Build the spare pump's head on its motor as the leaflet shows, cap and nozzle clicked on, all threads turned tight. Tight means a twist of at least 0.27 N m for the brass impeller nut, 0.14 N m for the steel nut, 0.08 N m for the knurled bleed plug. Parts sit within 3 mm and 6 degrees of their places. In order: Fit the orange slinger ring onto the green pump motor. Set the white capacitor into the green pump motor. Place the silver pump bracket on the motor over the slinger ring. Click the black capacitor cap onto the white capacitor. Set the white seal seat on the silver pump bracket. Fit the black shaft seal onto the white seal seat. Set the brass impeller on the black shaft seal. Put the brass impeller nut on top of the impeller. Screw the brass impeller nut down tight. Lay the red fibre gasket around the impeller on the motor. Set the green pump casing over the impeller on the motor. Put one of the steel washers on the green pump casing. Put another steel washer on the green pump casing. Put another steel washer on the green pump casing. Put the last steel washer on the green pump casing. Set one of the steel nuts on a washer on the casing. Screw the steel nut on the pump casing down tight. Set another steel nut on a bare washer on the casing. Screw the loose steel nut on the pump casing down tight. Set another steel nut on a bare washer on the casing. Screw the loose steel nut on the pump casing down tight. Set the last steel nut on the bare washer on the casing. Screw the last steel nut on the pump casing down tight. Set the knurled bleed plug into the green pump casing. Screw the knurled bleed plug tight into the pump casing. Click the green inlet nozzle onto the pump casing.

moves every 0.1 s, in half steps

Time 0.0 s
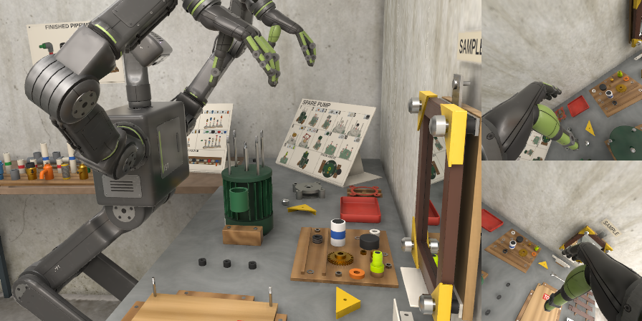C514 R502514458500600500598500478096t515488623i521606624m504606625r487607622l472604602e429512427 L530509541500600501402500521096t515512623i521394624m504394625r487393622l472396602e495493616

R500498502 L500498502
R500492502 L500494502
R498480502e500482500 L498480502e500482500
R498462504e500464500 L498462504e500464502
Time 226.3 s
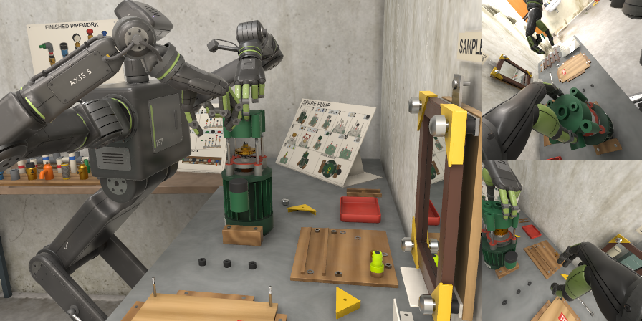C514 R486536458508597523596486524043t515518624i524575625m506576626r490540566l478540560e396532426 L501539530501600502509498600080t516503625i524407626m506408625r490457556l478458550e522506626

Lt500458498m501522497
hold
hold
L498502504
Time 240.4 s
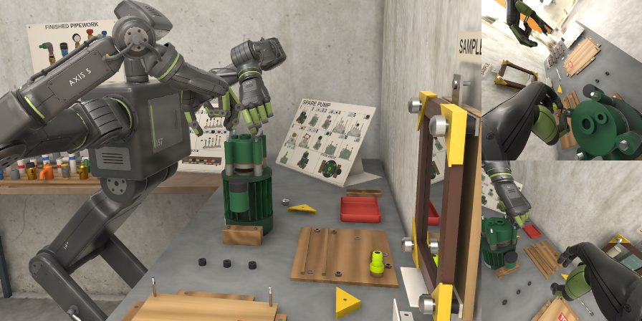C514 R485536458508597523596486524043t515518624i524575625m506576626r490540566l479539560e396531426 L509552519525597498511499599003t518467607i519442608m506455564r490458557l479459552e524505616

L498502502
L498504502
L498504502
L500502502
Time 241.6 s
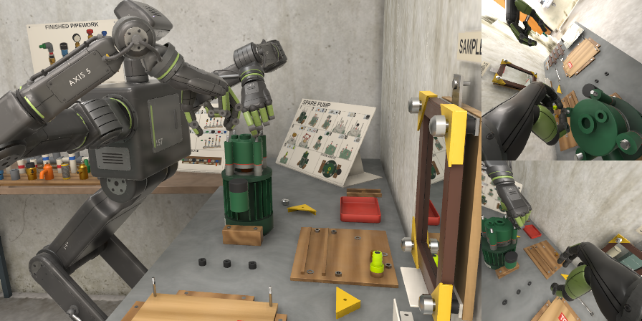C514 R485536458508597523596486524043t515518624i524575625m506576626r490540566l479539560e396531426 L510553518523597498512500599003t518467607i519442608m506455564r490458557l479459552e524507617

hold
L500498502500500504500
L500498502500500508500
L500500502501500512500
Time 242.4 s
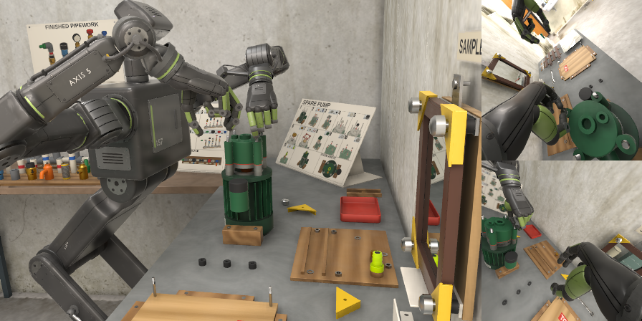C514 R486536458508597523596486524043t515518624i524575625m506576626r490540566l479539560e396531426 L509554518506600500512499599003t518467607i519442608m506455564r490458557l479459552e526512617

L500498504500500504500
L498498504
hold
L498498502
hold
L498500502500498502500
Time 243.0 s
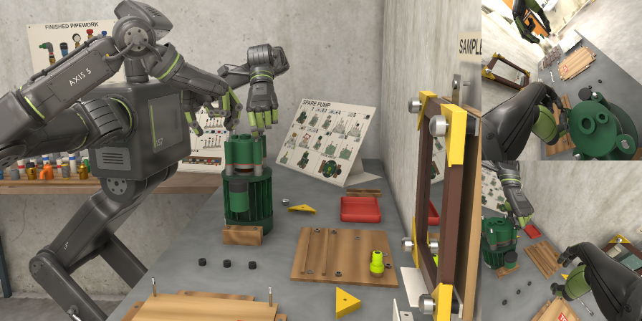C514 R486536458508597523596486524043t515518624i524575625m506576626r490540566l479539560e396531426 L509554518506600500512499599003t518467607i519442608m506455564r490458557l479459552e526512617

L498506504500498506500
L498508504500500506500
L500508504500500506500
L498506502
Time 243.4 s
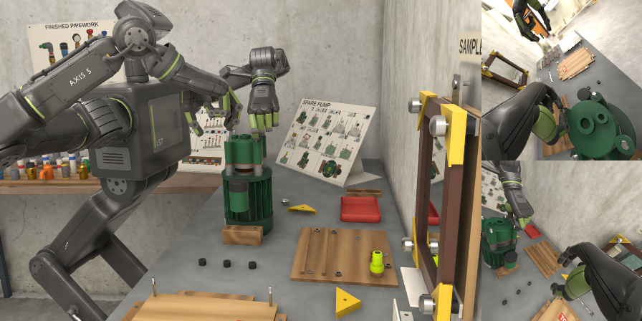C514 R486536458508597523596486524043t515518624i524575625m506576626r490540566l479539560e396531426 L509556519501600501512499599003t518467607i519442608m506455564r490458557l479459552e527514617

L498504502500500502500t500498499m500500501
Li500503498m500500502r500500501l500501501
Lm500501503r500500502l500501502
hold
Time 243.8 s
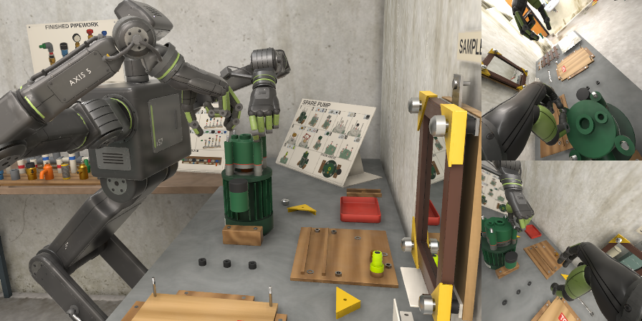C514 R486536458508597523596486524043t515518624i524575625m506576626r490540566l479539560e396531426 L509557519500600501512499599003t518467607i518442608m506456565r490458558l479459553e527515617

Lm500500502r500500502
hold
Lt500499499i500501499
Lt500499500i500501500m500500499r500500499
Lt500502500i500498500
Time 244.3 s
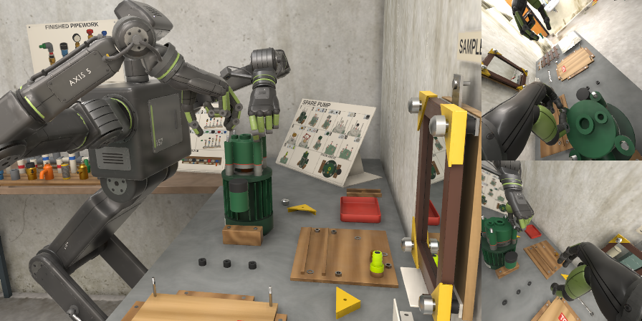C514 R486536458508597523596486524043t515518624i524575625m506576626r490540566l479539560e396531426 L509557519500600501512499599003t517467607i518442608m506456567r490458560l478460554e527515617

Lt500505501i499496500
Lt500504500i499495500
Lt500502500m500501504r500500502l500500502
Li500498500m500500506l501501503
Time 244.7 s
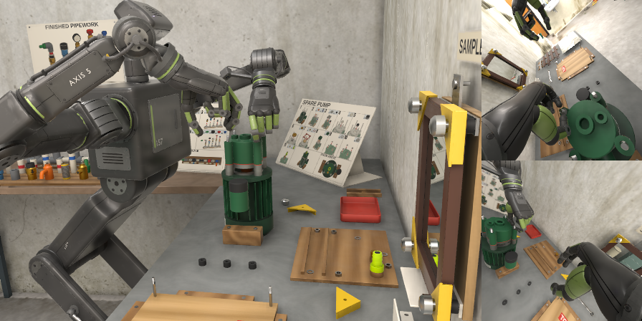C514 R486536458508597523596486524043t515518624i524575625m506576626r490540566l479539560e396531426 L509557518501600501512499599009t518471607i518437608m506457568r490458560l478460555e527514617

Lt500499500m500500506l501502503
L500490504m500500504r499500502l501501503
L500476504m500500502l500500502
L520468499500492500500t499504500i499496500r500500502e494480498
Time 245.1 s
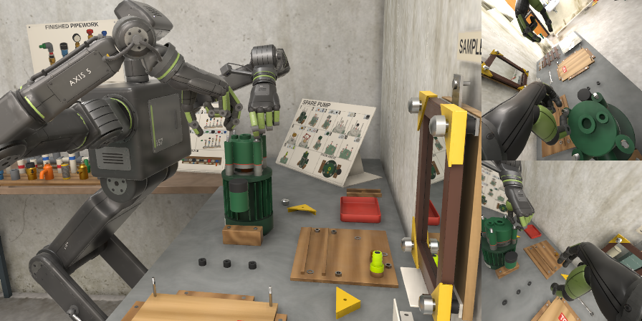C514 R486536458508597523596486524043t515518624i524575625m506576626r490540566l479539560e396531426 L510554519501600501511499599008t518470607i518436608m506457573r490458563l479461558e527514617

L554470491500478500500m500500501r500500502l500500501e494478494
L585480483500462500500t500503500r500500502e495482490
L605494480500448500500e497486482
L607514480500436500500r500501501e497486478
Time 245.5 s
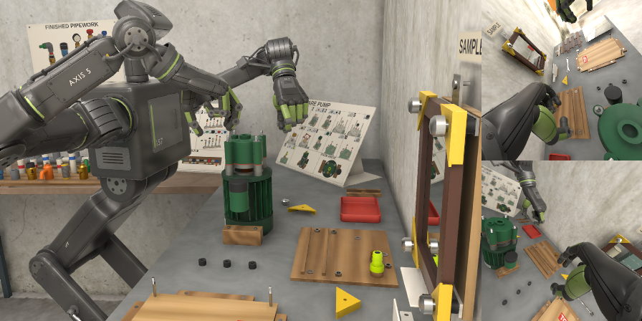C514 R486536458508597523596486524043t515518624i524575625m506576626r490540566l479539560e396531426 L529551514500600501480499598014t517473607i517432608m506457574r490459565l479461559e526510615

L597538481498430498500r500501501e498488472
L581562484498428498500e500494464
L569582488500426498500
L561596489500426500500r500500501
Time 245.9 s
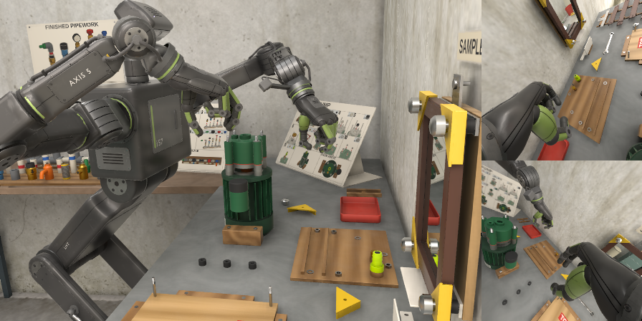C514 R485536458508597523596486524043t515518624i524575625m506576626r490540566l479539560e396531426 L546565511500600501432499574014t517474607i517432608m506457574r490460565l479461559e526509607

L557602489500426498500
L557606489500426498500e508536421
L557604489500430498500e503544416
L559604489500434498500e499556414
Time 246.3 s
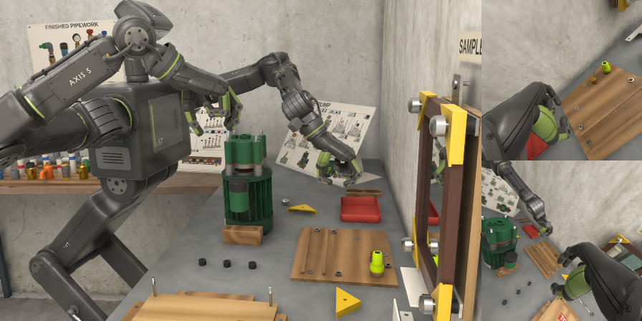C514 R486536458508597523596486524043t515518624i524575625m506576626r490540566l479539560e396531426 L559587507500600500405500530014t517474607i517432608m506457574r490460566l479461559e527516592

L558604491500438498500
L550594491500448498500
L536580494500464500500
L522560497500480498500
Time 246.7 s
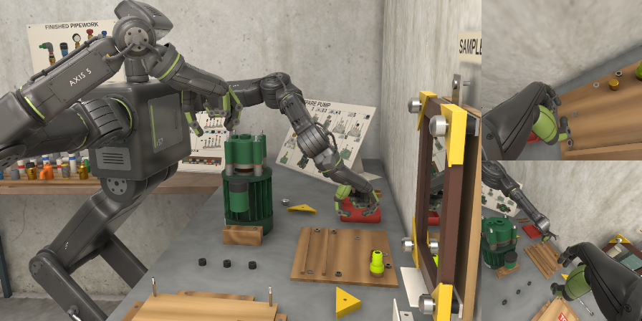C514 R486536458508597523596486524043t515518624i524575625m506576626r490540566l479539560e396531426 L569606505500600500400500497014t517474607i517432608m506457574r490460566l479461559e526531577

L510544501500490498500
L502528502
L500512502
hold
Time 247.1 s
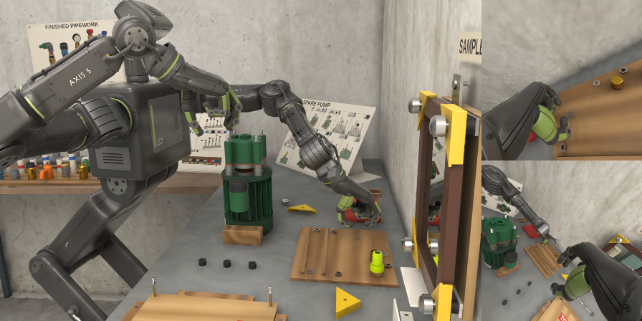C514 R486536458508597523596486524043t515518624i524575625m506576626r490540566l479539560e396531426 L570612505501600500400501494014t517474607i517432608m506457574r490460566l479461559e525536574

hold
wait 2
L498508502
L498520502
L498528500500502500500
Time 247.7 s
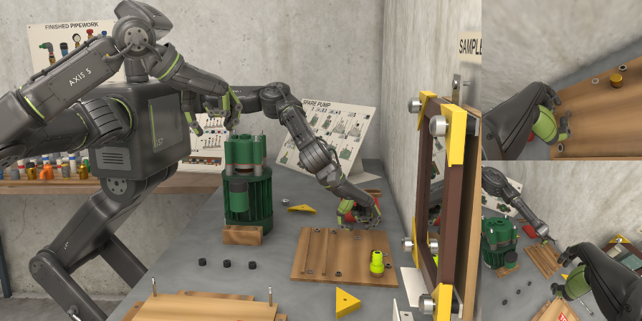C514 R486536458508597523596486524043t515518624i524575625m506576626r490540566l479539560e396531426 L570615505501600501400501494014t517474607i517432608m506457574r490460566l479461559e525538574

L498528500e498530496
L498524502
L498520504
L498510502
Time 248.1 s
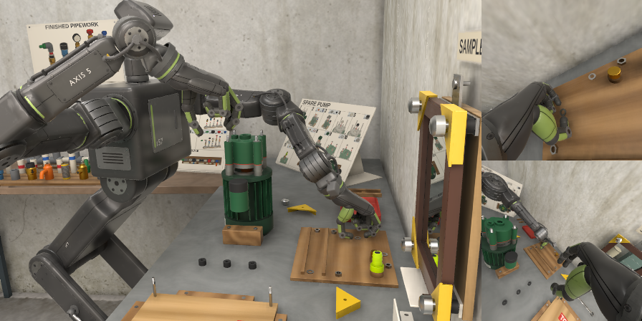C514 R486536458508597523596486524043t515518624i524575625m506576626r490540566l479539560e396531426 L570619505501600501400501495014t517474607i517433608m506457574r490460566l479461559e525543573

hold
Lt500495500i500505501
hold
hold
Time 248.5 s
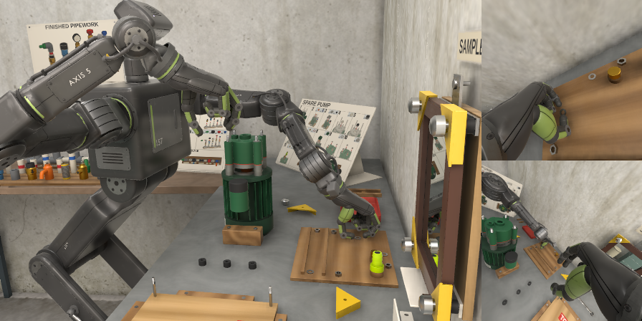C514 R485536458508597523596486524043t515518624i524575625m506576626r490540566l479539560e396531426 L570619505501600500400501495009t517470607i518436608m506457574r490460566l479461559e525543573

Li500505500
Li501505500
Lt500499500
Lt500497500i500504501
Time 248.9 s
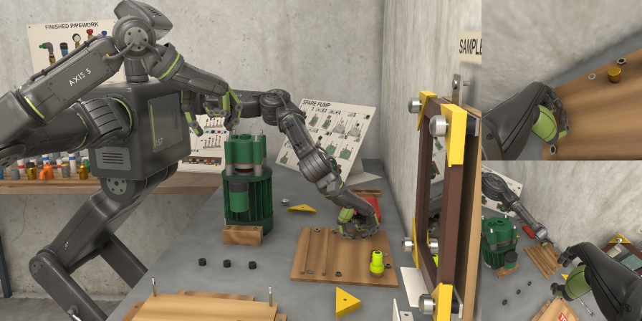C514 R486536458508597523596486524043t515518624i524575625m506576626r490540566l479539560e396531426 L570619505501600500400501495004t517468606i519441607m506457574r490460566l479461559e525543573

Lt500497500i500504501
Li500502500
Lt500499499i500501499m500500499r500500499
Lt501497498i501503498m500500497r500500497l500500498
Ll501500497
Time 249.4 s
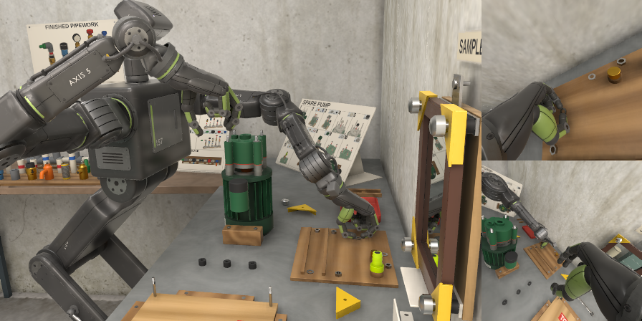C514 R486536458508597523596486524043t515518624i524575625m506576626r490540566l479539560e396531426 L570619505501600500400501495002t517467606i518442607m506457573r490459565l479461559e525543573

Li501504498m500500497r500500497
Lt500497498m500500497r500500497l501499497
hold
L496502502m500500497r500500497l500500498
L496494502m500500497r500500497l500500498
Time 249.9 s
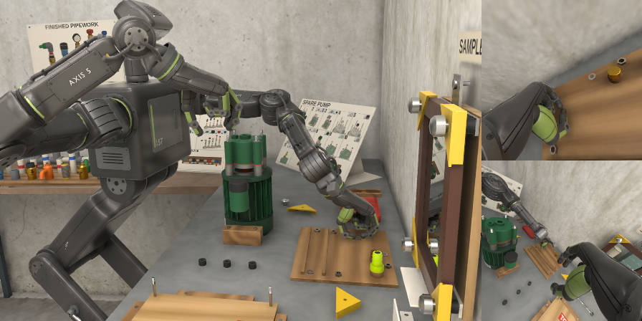C514 R486536458508597523596486524043t515518624i524575625m506576626r490540566l479539560e396531426 L570619505501600500400501495002t518467606i519441607m507457569r490460561l479460555e525543573

L498486502
L500476502m500500497r500499498l500499499
L498466504
L491444511500498500500
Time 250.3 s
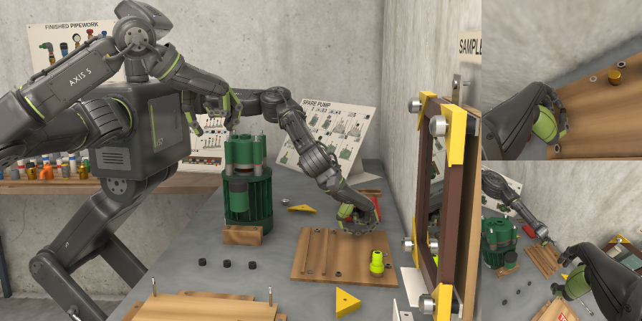C514 R486536458508597523596486524043t515518624i524575625m506576626r490540566l479539560e396531426 L570615505501600501400501495002t518467606i519441607m507457565r490459558l479460553e525541574

L485422521502498500500m500499499r500499499l500499499
L476404535504496500500e510432536
L466398546506496502500e506424542
L463390552506496502500e501418548
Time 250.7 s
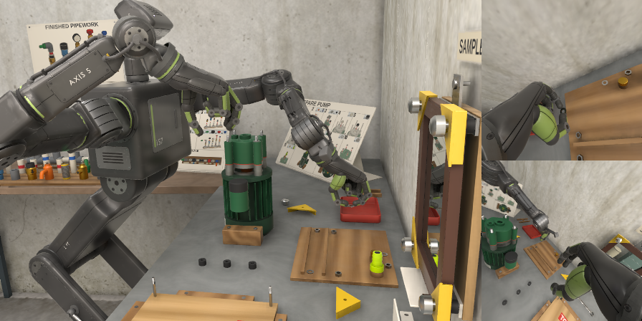C514 R486536458508597523596486524043t515518624i524575625m506576626r490540566l479539560e395531426 L566599510501600502400501493003t518467606i519441607m507456564r490458558l478459552e527527582

L461392552506494502500
L461388552508492502500
L461392552508492502500
L459394550508494502500e482434537
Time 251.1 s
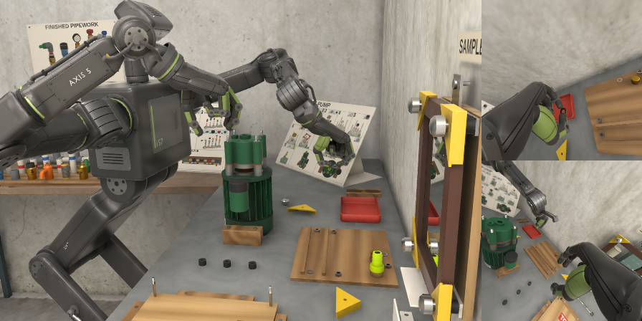C514 R486536458508597523596486524043t515518624i524575625m506576626r490540566l479539560e396531426 L557574523500600508401501488003t518467606i519441607m507456564r490458558l478459552e526512592

L451396551508494502500e478434531
L437404550510492503500e475440527
L420416546510490503500e471442520
L404436539510490503500e458430508
